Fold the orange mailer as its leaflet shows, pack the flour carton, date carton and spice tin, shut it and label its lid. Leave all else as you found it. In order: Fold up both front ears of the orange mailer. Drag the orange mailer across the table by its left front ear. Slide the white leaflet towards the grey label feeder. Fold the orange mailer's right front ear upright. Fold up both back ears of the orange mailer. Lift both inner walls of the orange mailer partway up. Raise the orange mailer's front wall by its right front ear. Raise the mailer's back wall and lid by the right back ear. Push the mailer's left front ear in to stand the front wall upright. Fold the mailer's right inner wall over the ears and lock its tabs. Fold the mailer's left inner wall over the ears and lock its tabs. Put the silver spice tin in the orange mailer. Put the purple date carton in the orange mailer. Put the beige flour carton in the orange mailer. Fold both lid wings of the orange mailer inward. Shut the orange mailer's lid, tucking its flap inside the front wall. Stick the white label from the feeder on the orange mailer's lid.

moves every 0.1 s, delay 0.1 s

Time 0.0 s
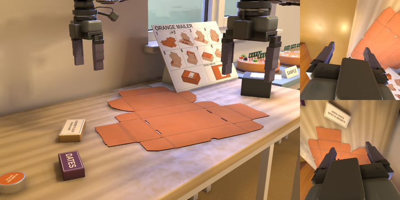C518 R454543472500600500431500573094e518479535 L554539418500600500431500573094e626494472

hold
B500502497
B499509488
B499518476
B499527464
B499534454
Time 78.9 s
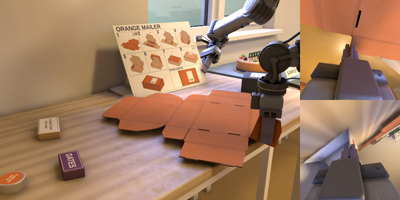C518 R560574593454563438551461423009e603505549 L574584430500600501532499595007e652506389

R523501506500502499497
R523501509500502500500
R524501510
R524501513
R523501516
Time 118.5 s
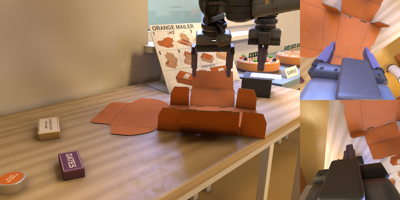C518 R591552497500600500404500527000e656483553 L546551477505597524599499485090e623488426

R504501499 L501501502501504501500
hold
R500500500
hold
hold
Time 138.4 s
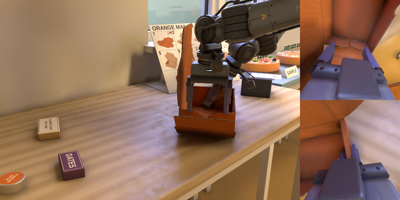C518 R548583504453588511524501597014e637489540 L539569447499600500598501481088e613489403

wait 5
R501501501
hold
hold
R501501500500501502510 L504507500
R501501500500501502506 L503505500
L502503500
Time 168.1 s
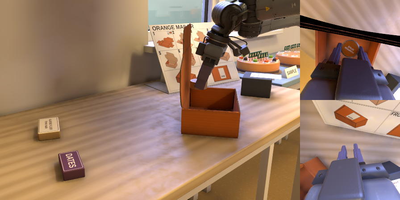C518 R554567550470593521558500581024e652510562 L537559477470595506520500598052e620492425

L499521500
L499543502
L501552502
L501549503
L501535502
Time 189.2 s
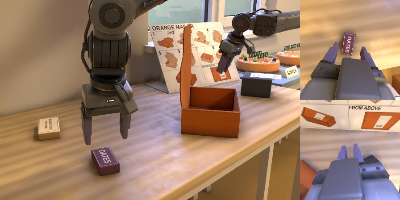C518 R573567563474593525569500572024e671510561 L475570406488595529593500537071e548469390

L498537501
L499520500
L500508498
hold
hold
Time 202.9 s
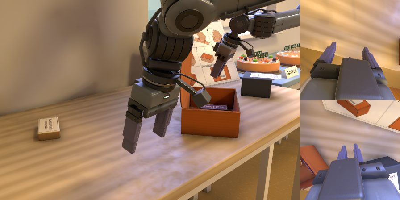C518 R562567543468593518549500587024e658510566 L494567393479596518565499576084e582480377

L451506488500509500500
L455506489499508500500
L464505491499507501500
L480502494
L494501497
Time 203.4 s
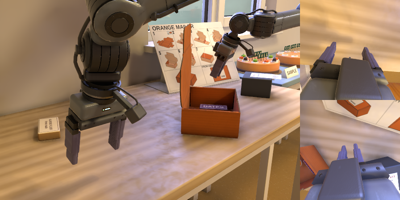C518 R562567544468593518549500587024e658510566 L470570388482596521576500564084e551476384

hold
L500501500500500500500
hold
hold
B501501497
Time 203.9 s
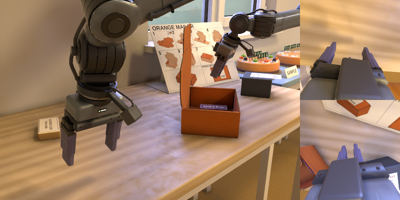C518 R562567543468593518549500587024e658510566 L470570387482596521576500564084e549475386

B503503485
B507506469
B511509454
B514511442
B516512435
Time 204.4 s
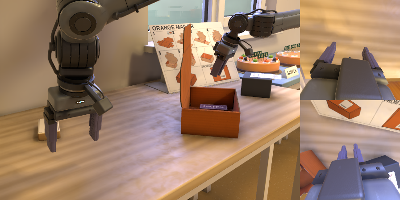C518 R564567551471593522560500580024e662510560 L452570408485596523584500554084e530475396

B517512433
B516511437
B513510445
B510508457
B506505472
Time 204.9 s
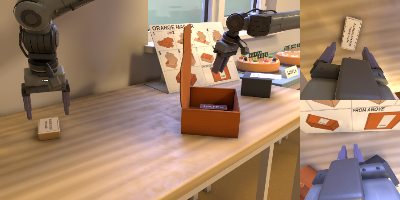C518 R569567564476593528576500565024e667510551 L428570449491596526594500534084e502475420

B503502488
hold
hold
hold
hold
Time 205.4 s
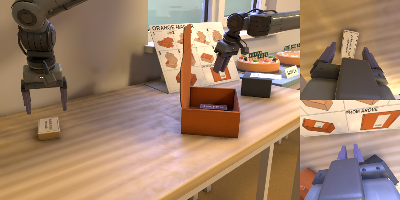C518 R570567565477593529578500563024e668510550 L427570453491596526595500532084e500475423

hold
L501522497
L501542495
L502538498
L500521500
L499509499
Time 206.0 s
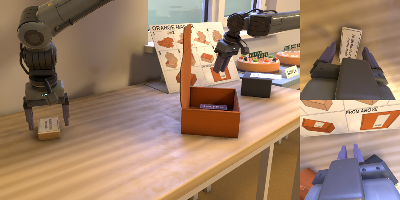C518 R571567565477593529578500563024e668510550 L428583452491596527595500532084e496478433

hold
hold
L499500500500499500497
hold
L500500500500500500500
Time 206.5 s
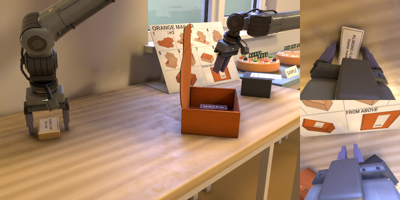C518 R570567565477593529578500563024e668510550 L427585452491596526595500533084e495478436

L500500500500500500497
L500500500500500500497
hold
L500500500500500500497
hold
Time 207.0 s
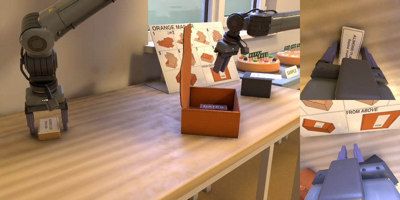C518 R570567565477593529578500563024e668510550 L427585452491596526595500533075e495478436

L500500500500500500497
hold
L500500500500500500497
hold
L500500500500500500497
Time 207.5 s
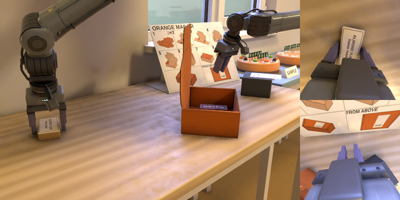C518 R570567565477593529578500563024e668510550 L427585452491596526595500533069e495478436

hold
L500500500500500500497
hold
L500500500500500500497
hold
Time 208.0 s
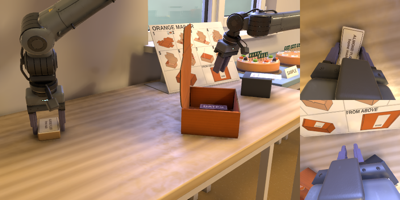C518 R570567565477593529578500563024e668510550 L427585452491596526595500533060e495478436

L500500500500500500497
hold
L500500500500500500497
hold
L500498500
L500489500500500500497
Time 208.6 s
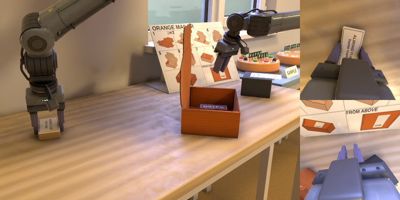C518 R570567565477593529578500563024e668510550 L427585452491596526595500533057e495478436

L500478500
L500472499
L500473499
L500483500
L500493500
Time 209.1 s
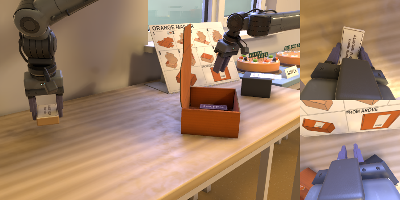C518 R570567565477593529578500563024e668510550 L427573452491596526595500533057e500476423

L500498501
hold
hold
hold
B500500501
B498499508
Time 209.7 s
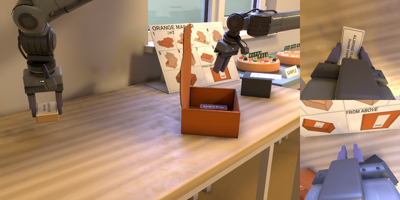C518 R570567565477593529578500563024e668510550 L427573452491596526595500533057e500475423

B495497521
B492496537
B489494551
B486493561
B485492567
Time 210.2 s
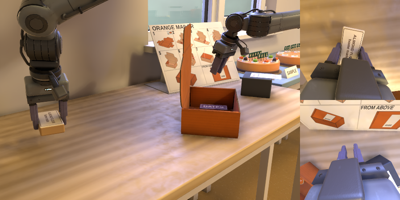C518 R564567555473593525567500574024e663510556 L440572422487596524588500547057e516475405

B485492568
B486492564
L500500501 B487493557
B490494546
B493496531
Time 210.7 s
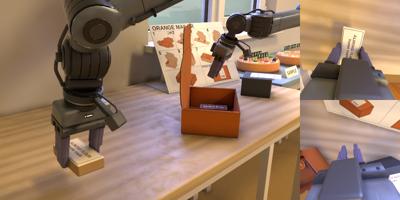C518 R559567540468593519550500587024e656510562 L467573384482596521576500564057e542475385

B497498515
hold
hold
hold
hold
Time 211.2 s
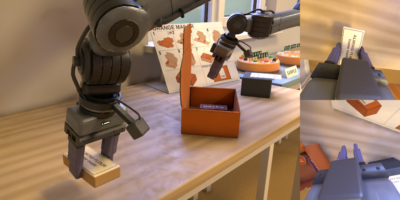C518 R559567538468593517546500589024e654510563 L472573378481596520574500567057e550475380

hold
hold
L515497509500497500500e526510492
L531494517500493500500e549516486
L542494519500491500500
L543492521500491500500
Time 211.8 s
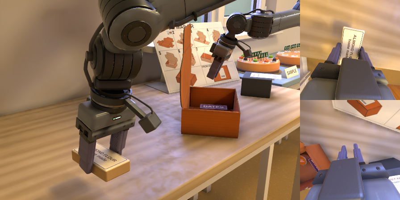C518 R559567538468593517546500589024e654510563 L481571383480596519569500572057e567480376

L545490524500490500500
L547490525500490500500
L548491525501490500500
L546491525501490500500
L546491525500490500500
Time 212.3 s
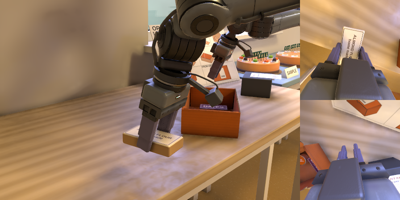C518 R559567538468593517546500589024e654510563 L504566394477596515555500583057e591483374

L546491526500490500500
L545492528501490500500
L541492532501490500500e544502520
L535493538500491500500
L528496545500493500500
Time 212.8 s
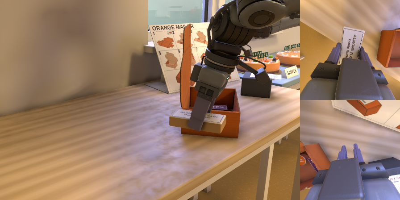C518 R559567538468593517546500589024e654510563 L530561412474596510536500593057e622484384

L521497549500494500500
L515498552500495500500
L512498553501496500500
L511498554501496500500e501503504
L510498552500495500500e476497477
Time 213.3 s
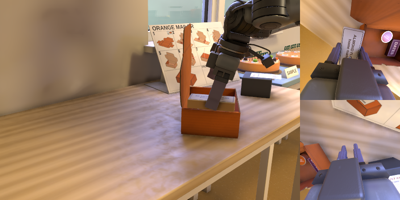C518 R559567538468593517546500589024e654510563 L539560437473596507527500596057e629488395

L510498548500496500500e448497462
L510498539501496500500e436500466
L507500522e456501481
L504500508500499500500e482501495
hold
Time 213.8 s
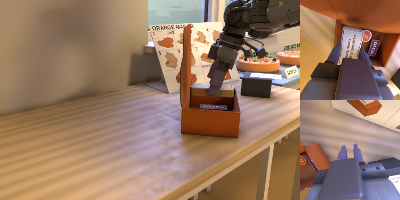C518 R558567538468593517546500589024e654510563 L544559459473596505520500598057e605488381

L501500501
hold
hold
L500522501
L499543501
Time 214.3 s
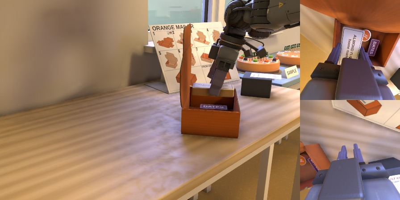C518 R559567538468593517546500589024e654510563 L544559459473596505520500598057e606488381

L498551501
L500548501
L500534500
L500518500500500500510
L500507500
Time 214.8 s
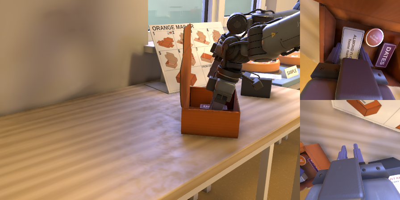C518 R559567538468593517546500589024e654510563 L544583460473596505519500598057e601494386

hold
hold
hold
hold
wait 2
L500484500
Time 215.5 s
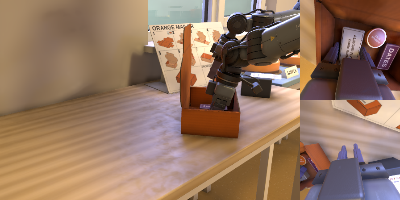C518 R559567538468593517546500589024e654510563 L544584460473596505519500598067e601494387

L500468500
L501462499
L500463500
L500465500
L500468500
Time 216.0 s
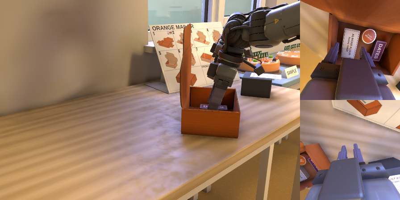C518 R559567538468593517546500589024e654510563 L544569460473596505520500598067e603490383

L500479500
L500491500
hold
hold
hold
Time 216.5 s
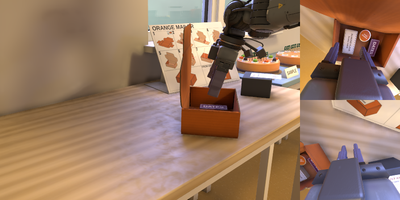C518 R559567538468593517546500589024e654510563 L544559460473596505520500598067e606488382

R500498500 L500499500e498497499
R500493500e500493500 L500494500e499492499
R500487500e500486500 L499486500e500486500
R500480500e500481501 L500480500e501481500
R500475500e498478504 L500475500e502478500
